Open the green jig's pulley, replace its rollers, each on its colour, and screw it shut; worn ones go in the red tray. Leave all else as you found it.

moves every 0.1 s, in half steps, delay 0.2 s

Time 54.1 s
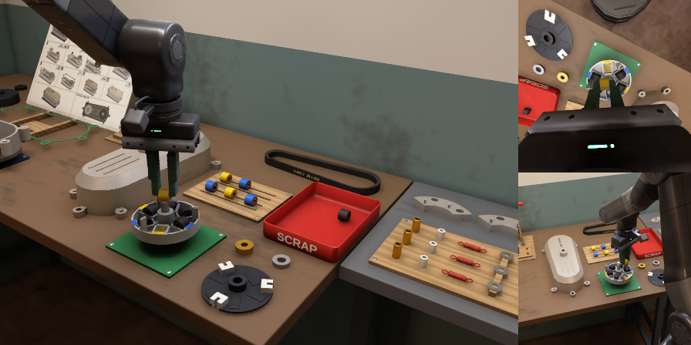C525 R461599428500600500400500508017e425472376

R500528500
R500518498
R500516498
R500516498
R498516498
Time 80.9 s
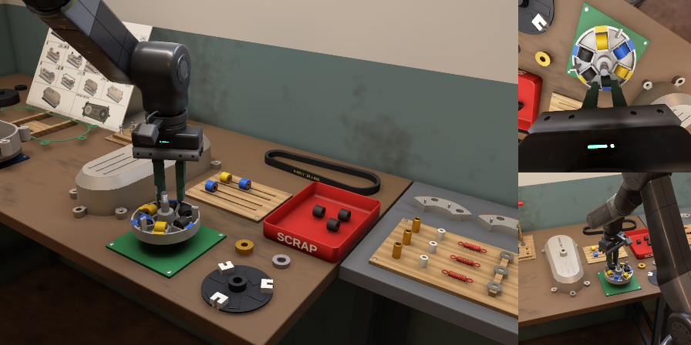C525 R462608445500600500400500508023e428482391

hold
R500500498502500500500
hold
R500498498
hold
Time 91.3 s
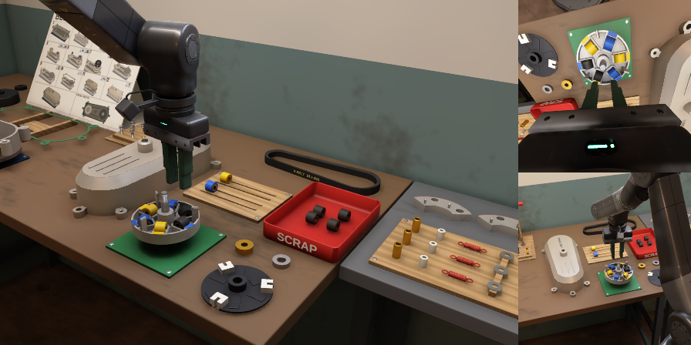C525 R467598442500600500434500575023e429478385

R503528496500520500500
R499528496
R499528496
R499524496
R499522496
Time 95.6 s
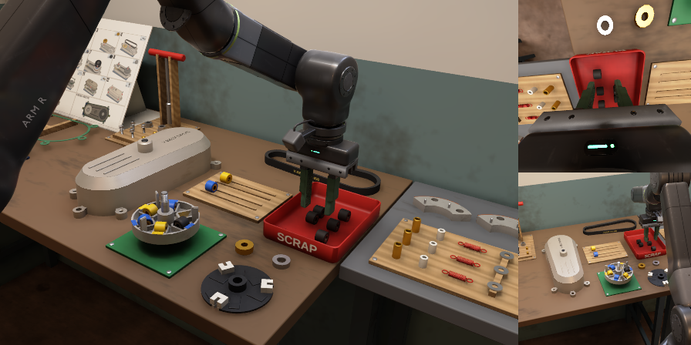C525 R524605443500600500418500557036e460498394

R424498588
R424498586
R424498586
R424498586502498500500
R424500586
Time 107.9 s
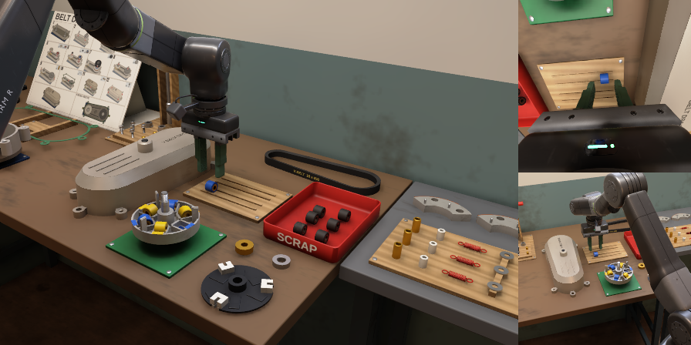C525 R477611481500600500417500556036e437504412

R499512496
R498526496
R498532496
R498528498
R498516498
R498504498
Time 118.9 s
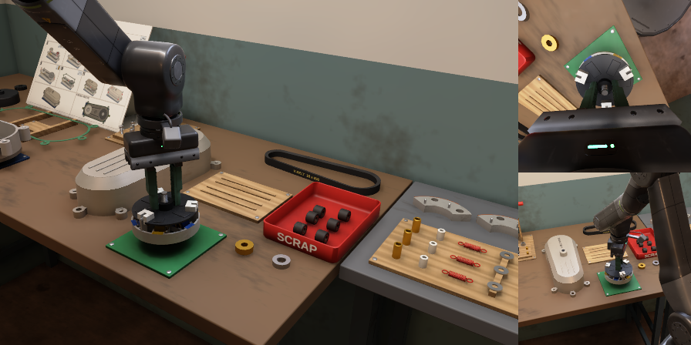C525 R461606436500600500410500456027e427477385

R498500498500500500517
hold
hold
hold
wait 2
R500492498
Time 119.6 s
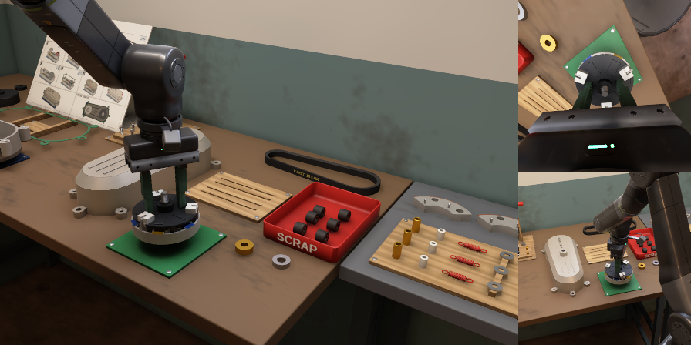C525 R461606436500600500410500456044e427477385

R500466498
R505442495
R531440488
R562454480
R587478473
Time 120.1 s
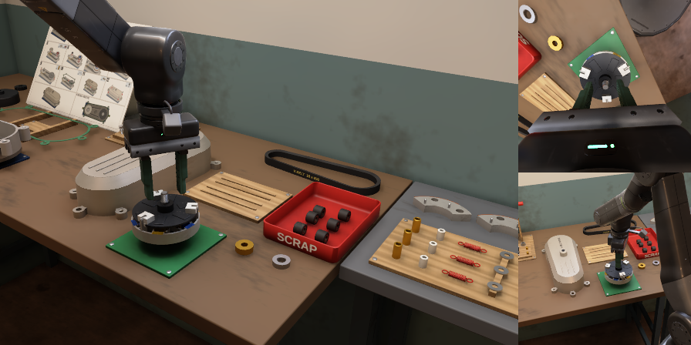C525 R464596434500600500410500456044e427474379

R601496469
R605506469
R605506469
R605506467
R601514467
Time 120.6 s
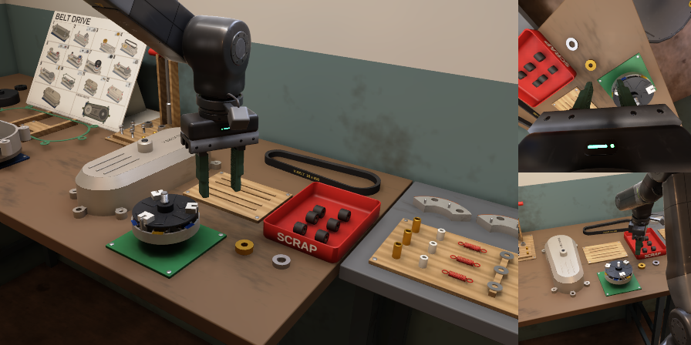C525 R491595427499600500410499456044e440476377

R583540473
R560564482
R531564490
R507548495
R498524498
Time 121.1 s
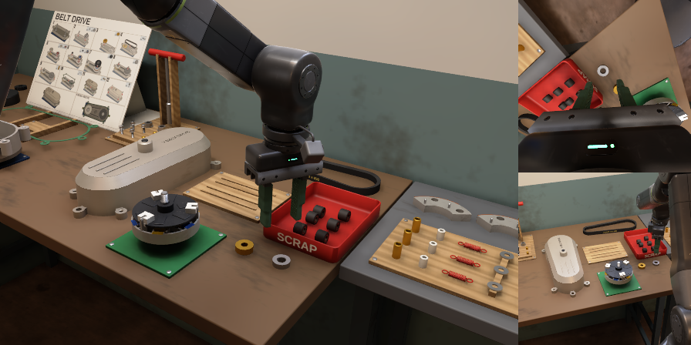C525 R511608421499600500410499456044e455485382

hold
R498500498
hold
R498500498
R498514498
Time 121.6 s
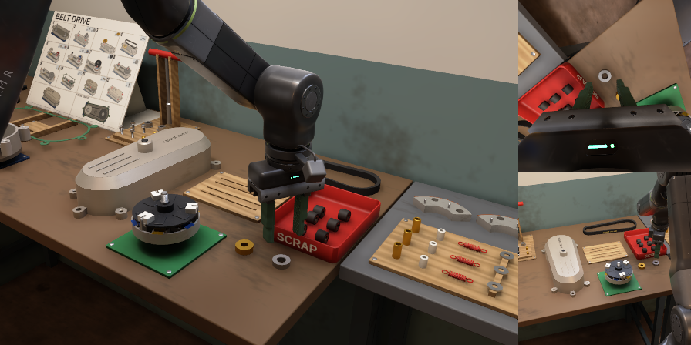C525 R511610421500600500410500456044e456487383

R498532500
R498544500
R498546500
R498538498
R498528498
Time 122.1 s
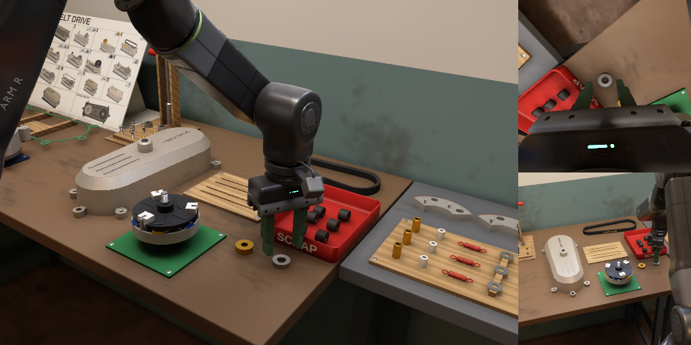C525 R511619421500600500410500456044e459491387

R498514496
hold
hold
R500498498502500500460
R500498500502500500460
R498498498500500500460
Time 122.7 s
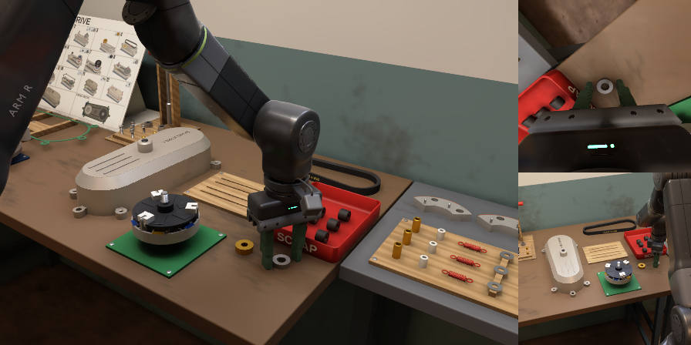C525 R511623421500600500410500456044e461493388

R498498498500500498460
R498498498
R498498498500500500500
hold
hold
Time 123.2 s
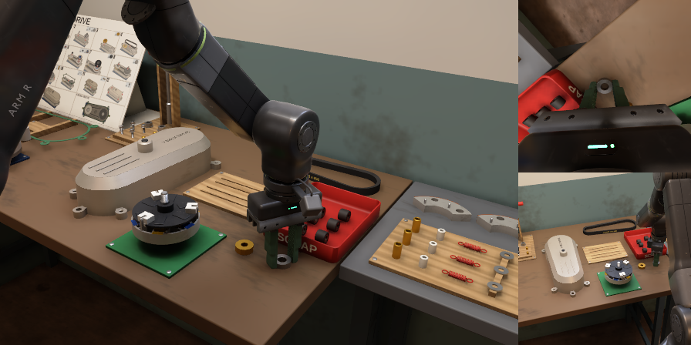C525 R511623421500600500410501456028e460493388

R498474498
R498444498
R494412499
R486394502
R461396511
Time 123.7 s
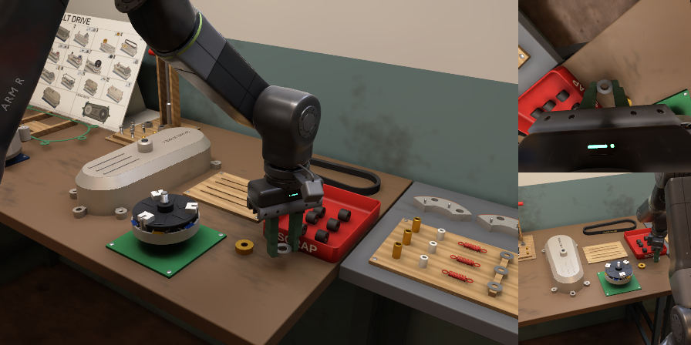C525 R511612421500600500410501456028e456488384

R434414518
R408446526
R391474530
R385492531
R385498531
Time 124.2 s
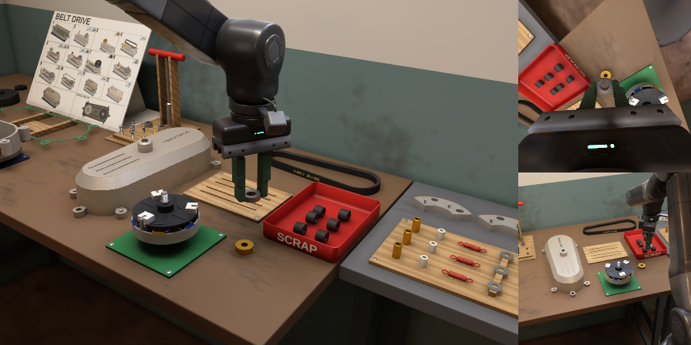C525 R491594427501600500410501456028e439476377

R385500531
R391500530
R422512522
R455522512
R480518504
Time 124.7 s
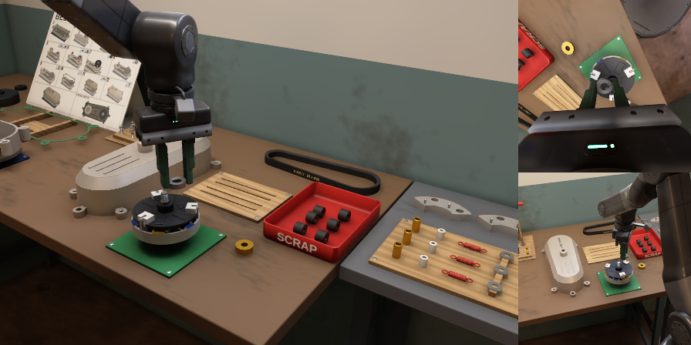C525 R463595435501600500410501456028e426473378

hold
hold
hold
R500506498
R500514498
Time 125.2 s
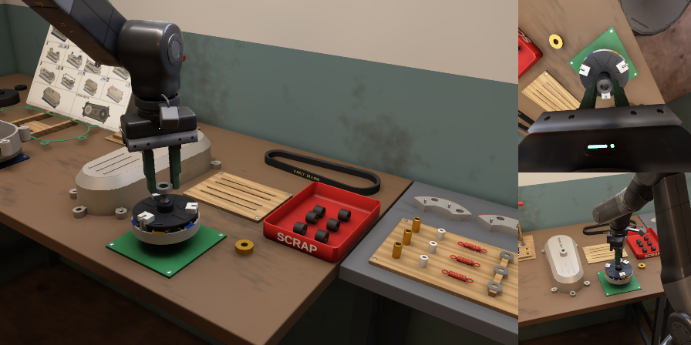C525 R461597436500600500410500456028e425474379

R500518498
R500516498
R500516498
R500516498
hold
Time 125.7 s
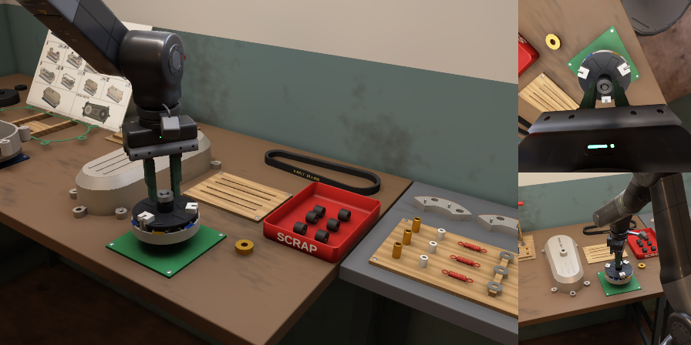C525 R461602436500600500410500456028e426476382

hold
hold
R498500498500500500516
hold
hold
hold
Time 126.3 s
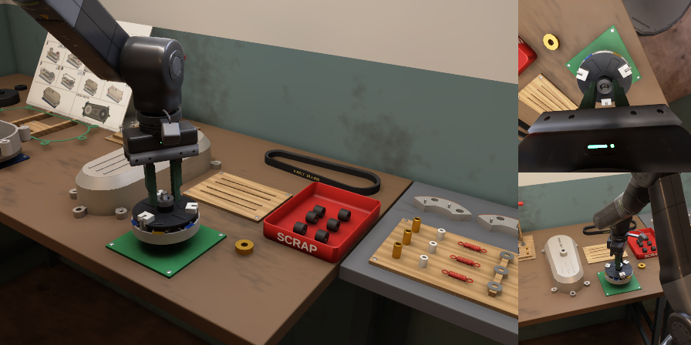C525 R461603436500600500410500456028e427476383

R500498498
hold
R500486498
R500468498
R513456494500490500500
R537454491500470500500
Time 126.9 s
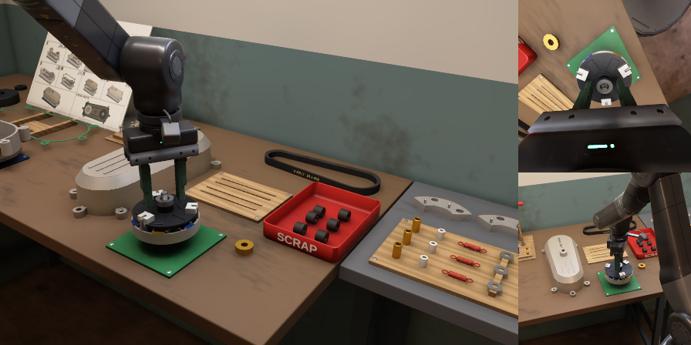C525 R461601436500600500410500456044e426475381

R565468488500448500500
R589490483500432500500
R600508479500424500500
R600516481500420500500
R587532483500430498500
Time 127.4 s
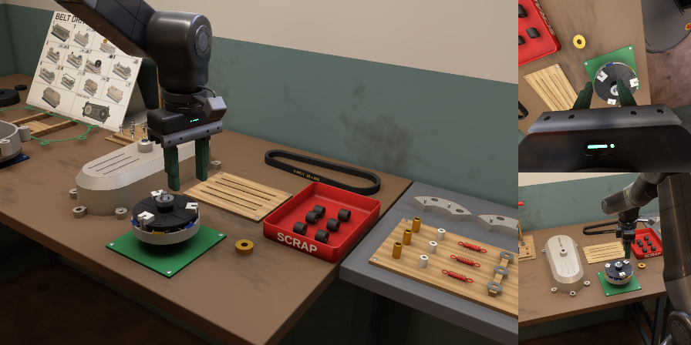C525 R477594433500600500436500423044e434476379

R565556486500448498500
R537564491500468498500
R514556496500486498500
R500534498
R496514499502500500500
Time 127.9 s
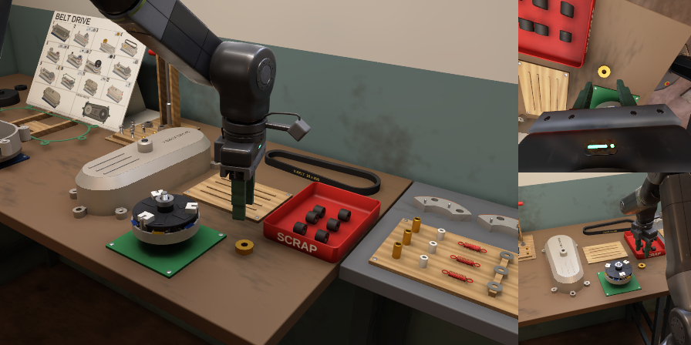C525 R495607430500600500480500402044e446484386

hold
hold
hold
R498514498
R498532498
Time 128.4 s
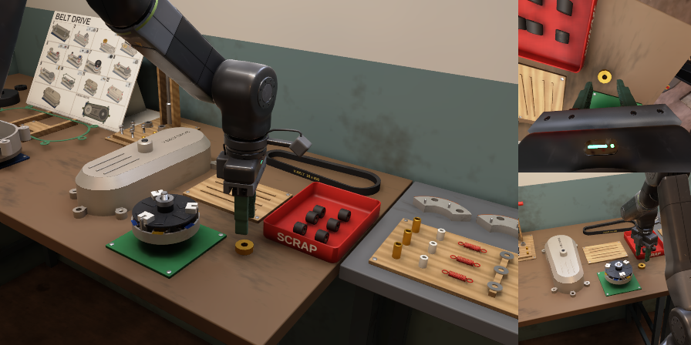C525 R495610430500600500480500402044e447485387

R498544498
R498546498
R496538499
R498528498
R498514498
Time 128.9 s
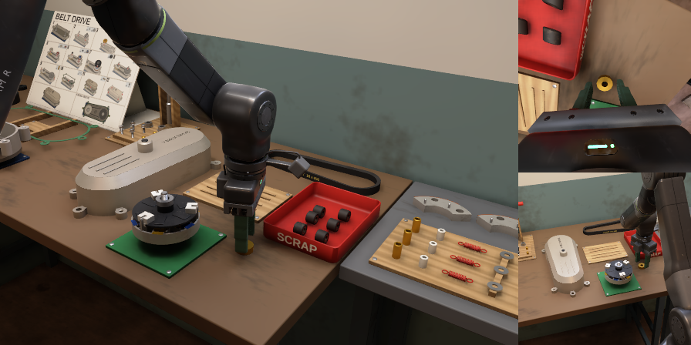C525 R495621430500600500480500402044e450490392

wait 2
R498498498500500500460
R498498498500500500460
R498498498500500500460
hold
R498498498500500500460
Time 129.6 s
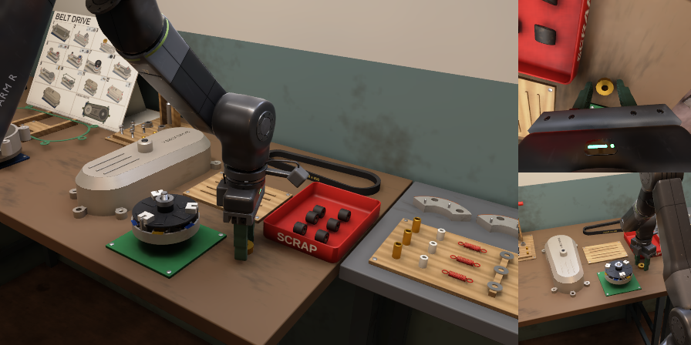C525 R495623430500600500480500402044e451491393

hold
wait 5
R500474498
R498444498
R496414499500498498500
R488396500500492500500
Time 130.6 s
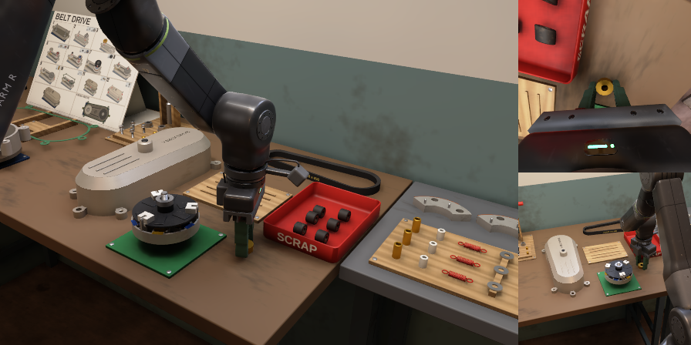C525 R495619430500600500480500402030e449488390

R464396505500472500500
R437412510500452500500
R409444516500432500500
R393472518500418500500
R393490518500418500500
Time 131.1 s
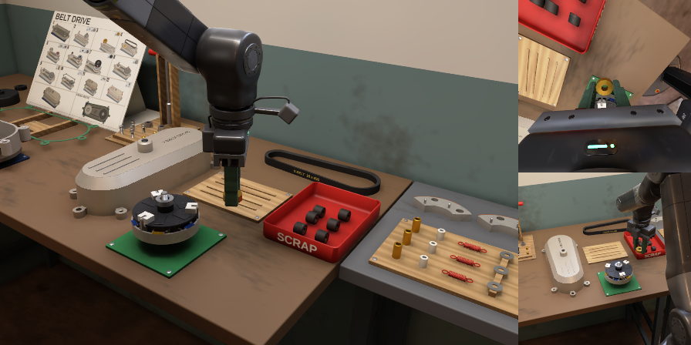C525 R485595432501600500507500400030e435476379

R405500514500428502500
R435514508500450502500
R464522505500472500500
R486516502500488500500
hold
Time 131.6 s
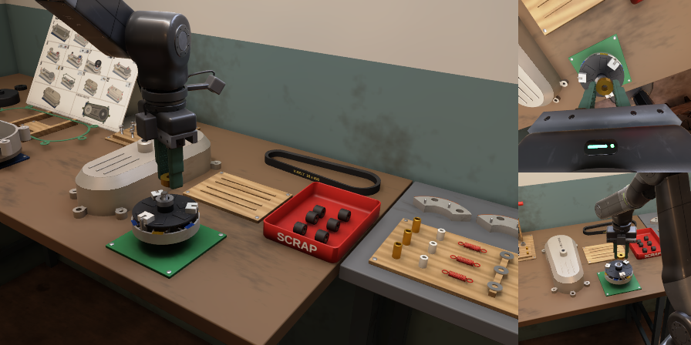C525 R462596436501600500565500424030e425474379

hold
hold
R498506498
R498514498
R498514498
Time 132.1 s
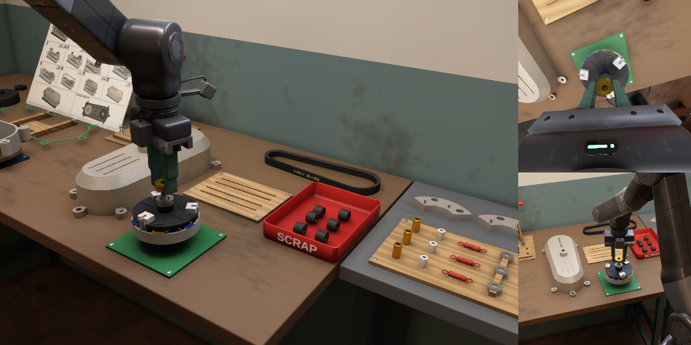C525 R461597436500600500566500425030e425474380

R500508498
R500502498
hold
hold
R500500498500548500500
R500500498500596500500
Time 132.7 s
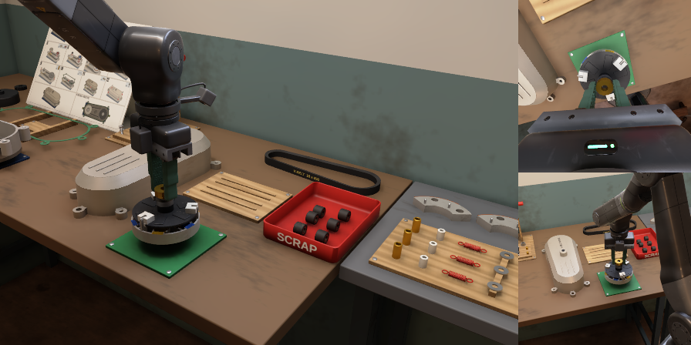C525 R461599436500600500566500425030e426475381

R500500498500614500500
R500500498500616500500
R500500498500616500500
R500500498500616500500
R500500498500616500500
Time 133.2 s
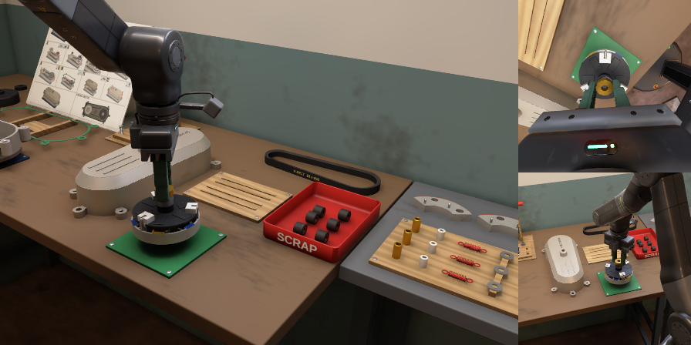C525 R461599436500600500483500401030e426475381

R500500498500616500500
R500500498500616500500
R500500498500616500500
R500500498500616498500
R500500498500616498500
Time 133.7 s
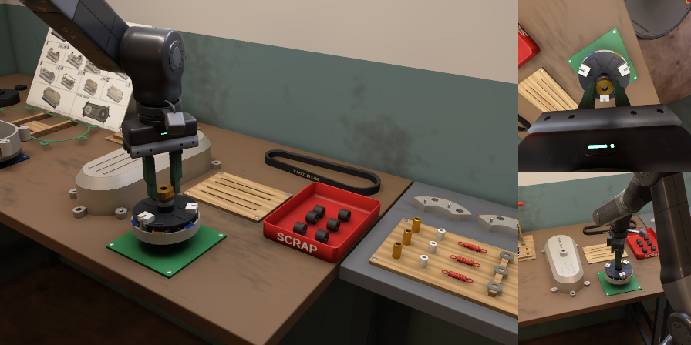C525 R461599436500600500405500470030e426475381

R500500498500616500500
R500500498500616500500
R500500498500616498500
R500500498500616498500
R500500498500616500500
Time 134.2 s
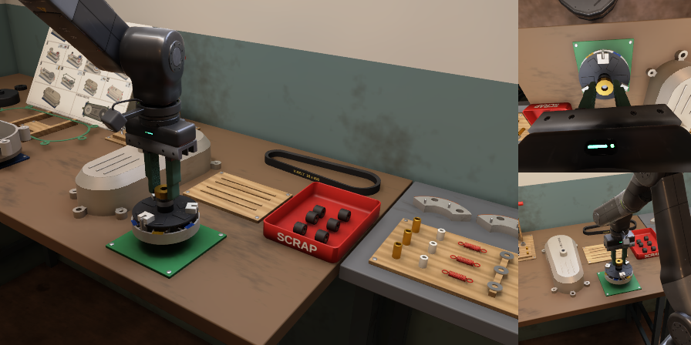C525 R461600436500600500429500570030e426475381

R500500498500616500500
R500500498500616500500
R500500498500616500500
R500500498500616500500
R500500498500616500500
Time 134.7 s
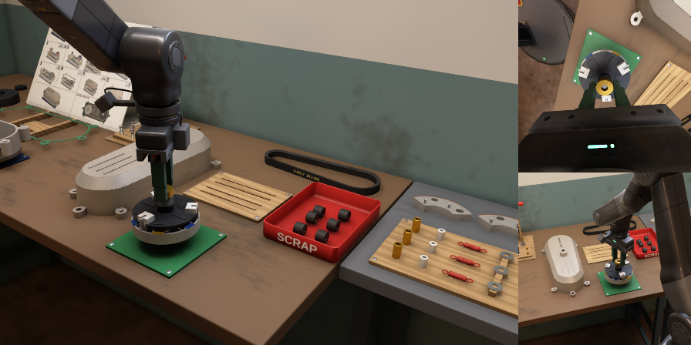C525 R461600436500600500530500596030e426475381

R500500498500616500500
R500500498500608500510
R500500498500568500509
R500500498500524500500
R500500498500504500500
